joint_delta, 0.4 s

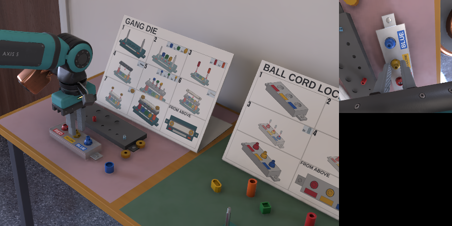R joints 16 -10 121 0 68 -90, 513 -133 49, 0 0 -100, -96 29 0, 20. Camera -413 -825 837, 77 35 -54, 43 -90 3

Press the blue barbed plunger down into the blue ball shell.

R550503498500500450500
